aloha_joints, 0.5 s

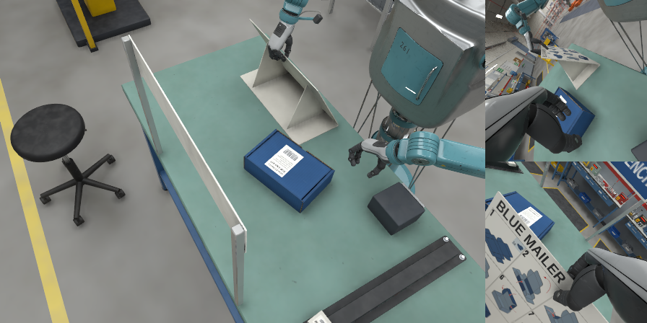R joints 91 61 -81 115 74 -80 45, 460 -257 237, -24 -4 -97, 95 17 -25, 1, tips 15 29 124, 21 46 124, 4 45 122. L joints 73 61 -70 106 98 -59 -47, 470 218 194, 17 2 -98, -14 99 0, 40, tips 15 -19 125, 21 -74 125, 4 -74 125. Torso joints 352. Base. Camera 1079 593 1135, -27 -49 -83, -88 48 0
[1.279, 1.061, -1.223, 1.856, 1.715, -1.033, -0.813, 0.42, 0.015, -0.019, 0.125, 0.021, -0.074, 0.125, 0.004, -0.074, 0.125, 1.584, 1.059, -1.406, 2.008, 1.300, -1.390, 0.785, 0.01, 0.015, 0.029, 0.124, 0.021, 0.046, 0.124, 0.004, 0.045, 0.122, 0.352, 0.000, 0.000, 0.000]

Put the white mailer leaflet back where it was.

[1.279, 1.061, -1.223, 1.856, 1.715, -1.033, -0.813, 0.42, 0.015, -0.019, 0.125, 0.021, -0.074, 0.125, 0.004, -0.074, 0.125, 1.581, 1.064, -1.407, 2.015, 1.293, -1.384, 0.787, 0.33, 0.015, 0.017, 0.125, 0.021, 0.069, 0.126, 0.004, 0.064, 0.125, 0.352, 0.000, 0.000, 0.000]
